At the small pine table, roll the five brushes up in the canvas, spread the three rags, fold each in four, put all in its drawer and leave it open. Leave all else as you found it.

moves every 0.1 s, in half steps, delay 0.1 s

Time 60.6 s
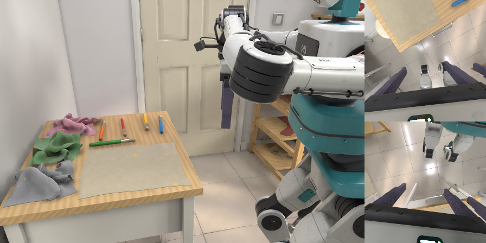C524 R543575487500600500487500401128e563532556 L531576430500600500513500599128e530524357

hold
B501500496
B502500484
B503500468
R501500503 L501500503 B505500454
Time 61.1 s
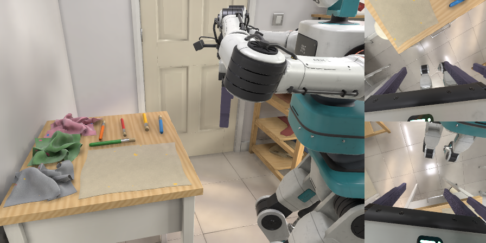C524 R544575490500600500484500401128e565532557 L530576433500600500516500599128e528524359

L501500503 B507500443
B508499435
B508499431
R502500501 B507499431
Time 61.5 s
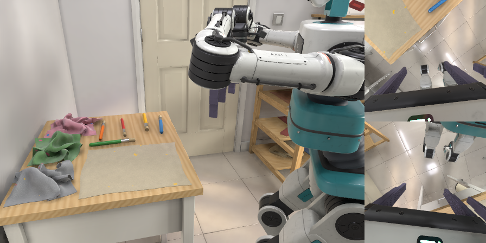C524 R550575502500600500469500405128e583532566 L527576449500600500531500595128e513524377

B507500435
B507500442
B506500452
B504500466
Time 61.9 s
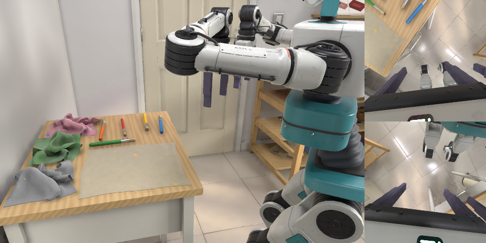C524 R562575518500600500449500414128e605532572 L528576470500600500551500586128e499524401

B502500481
R498500499 B503500494
R497500498 L499500497 B513500500
B529500500
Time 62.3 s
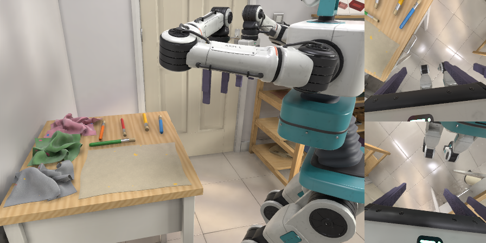C524 R564575521500600500444500417128e613532573 L528576475500600500556500583128e495524410

B543500499
B552500499
B554500498
L500500500 B551500498
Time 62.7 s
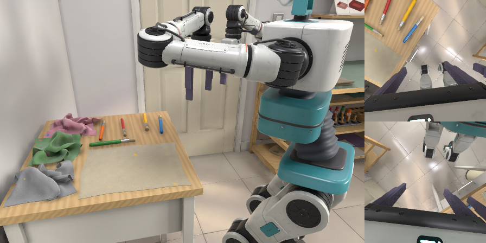C524 R551575530500600500444500417128e599532583 L515576485500600500556500583128e481524419

B542500499
B529500499
B513500500
B502500504
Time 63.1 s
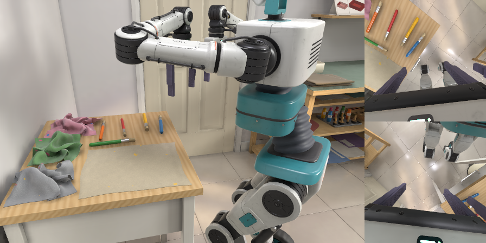C524 R534575542500600500444500417128e584532593 L498576496500600500556500583128e465524430

B500500513
B502500525
B505500536
L498500499 B506500545
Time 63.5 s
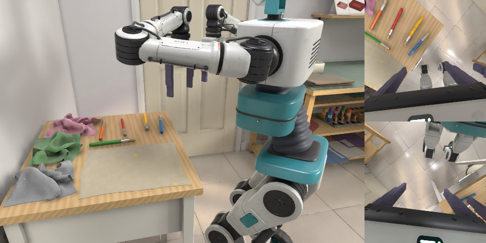C524 R530575539500600500449500414128e578532594 L496576492500600500551500586128e466524426

B508500554
R498500499 B509500562
B509500568
B509501572
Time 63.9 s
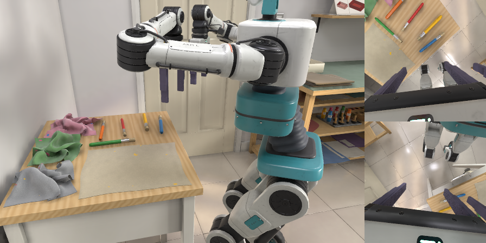C524 R517575531500600500462500408128e554532592 L491576480500600500538500592128e471524408

L501500498 B510501575
B510501577
B510501577
B510501575
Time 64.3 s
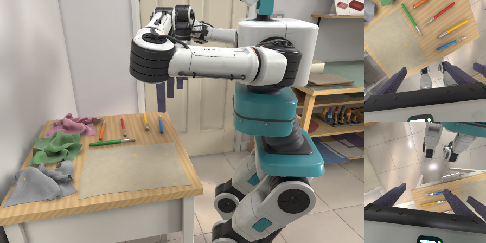C524 R497575513500600500487500401128e521532583 L485576456500600500513500599128e483524385

B509500571
B508500566
B508500559
B507501551
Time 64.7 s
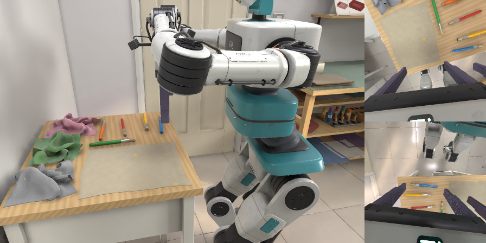C524 R485575495500600500508500400128e493532568 L486576437500600500492500600128e499524367

B505501542
R502500501 B504500532
B503500521
L499500502 B501500510
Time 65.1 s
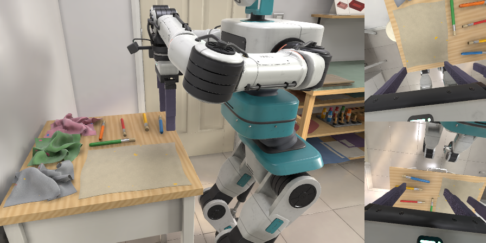C524 R480575484500600500520500402128e478532556 L488576426500600500480500598128e510524357

L499500502
hold
hold
R500500500
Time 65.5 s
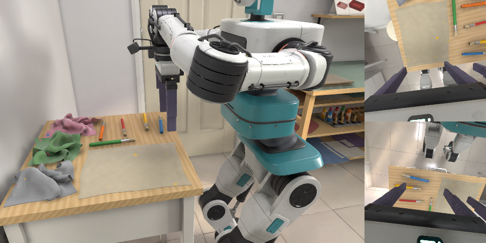C524 R480575483500600500521500402128e476532554 L488576426500600500479500598128e512524356

hold
hold
R500502500500502500500 L497500501
R499502502500504500496e503490507 L493502503500500500495
R500504504500508500500e505484510 L489506507
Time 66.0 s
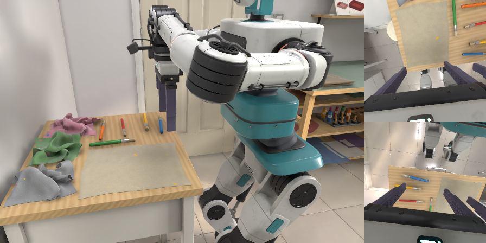C524 R480576483500600500520500402128e476532554 L487576426500600500479500598128e512524356

R500506504500512500490e506484513 L487508511500500500490
R500508504500516500500e507480511 L480508514
R499508506500520500494e508480514 L475508515500498500493
R498510508500524500500e507488511 L471510517
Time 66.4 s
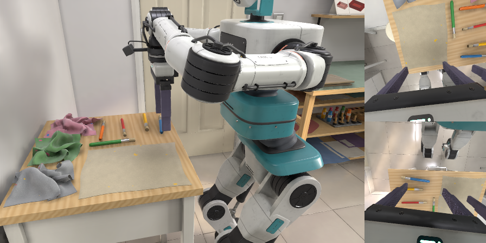C524 R480577484500600500510500400112e477528557 L484578428500600500479500598111e510524359

R497514510500526500492e508496514 L469514521500500500492
R497516510500528500500e507506516 L465516523
R497516510500530500492 L462514524501498503491
R498518511500532500500 L459516525
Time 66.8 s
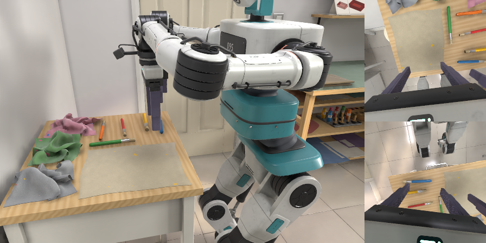C524 R479580486500600500489500401096e479527560 L476581433501600500478500598094e506526364

R497520512500534500491 L457518528500498500491
R497520512500536500500 L456520530
R497520512500536500490 L455520529499498502490
R497520512500536500500 L453520528
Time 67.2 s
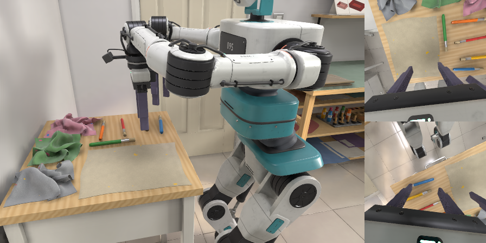C524 R479584489500600500463500407078e480529563 L467585439501600500477501597076e501527372

R497522512500538500491 L455520529502500501491
R497522512500538500500 L454522530502500501500
R497522512500538500492 L455522529501498503491
R497522512500538500500 L457522528
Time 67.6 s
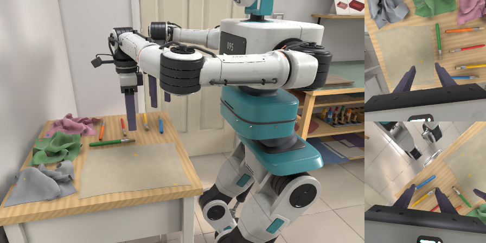C524 R478589492500600500438500422060e482532566 L457590446501600500476500597057e498529382

R497524512500536500492 L457522528501498503492
R497524510500536500500 L458522526
R498524511500534500494 L459522525500500500493
R497522510499532502500e511502516 L464522525
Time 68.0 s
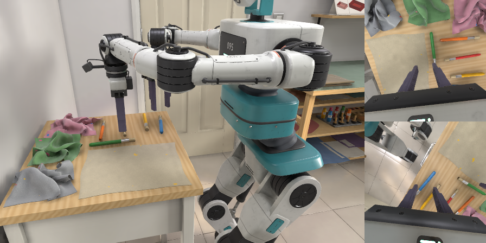C524 R478594494500600500418501443046e484534568 L447595451501600500475500597042e495532392

R498522508499530502494 L468522523501498503495
R498522508500528500500 L470522519
R498522508500526500497 L472522516499498502496
R499520506500524500500 L477520514
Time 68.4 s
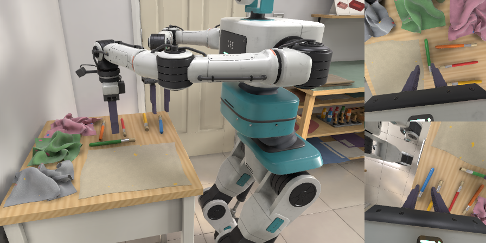C524 R477599496500600500407500462037e486535571 L440600456500600500474500597033e494533403

R500520504500520500500 L483518513
R499518502500516500500 L487518506
R501518503500514500500 L492518505
R499518502500510500500 L496518502
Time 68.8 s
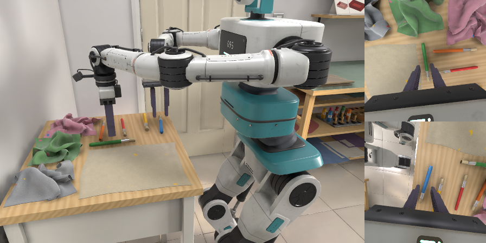C524 R477604497500600500403500476037e487537571 L437604458500600500474500596033e495535410

R500518500500508500503 L499518502500500500503
R500520500500508500500 L500520500
R500522500500508500500 L500522500
R500520500500506500500 L498520499
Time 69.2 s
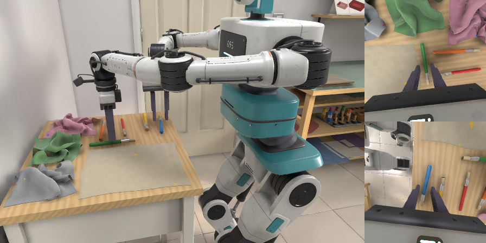C524 R477608497500600500401500483037e487539572 L437608458500600500474500597036e495537412

R500520500500506500496 L500520500502500501496
R500518500 L500518500
R501514498499504502500 L501514498
R500510500499504502506 L500510500500500500506
